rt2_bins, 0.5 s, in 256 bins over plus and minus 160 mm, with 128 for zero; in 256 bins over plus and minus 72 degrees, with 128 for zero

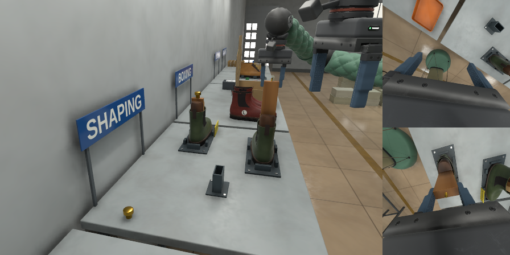R 555 -490 328, 0 0 -100, 94 -35 0, 53. L 641 -28 402, 0 0 -100, 0 -100 0, 110. Camera 950 390 502, -11 -93 -35, -99 11 0

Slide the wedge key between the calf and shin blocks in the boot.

0 127 128 65 128 128 128 163 128 128 128 128 128 128 0
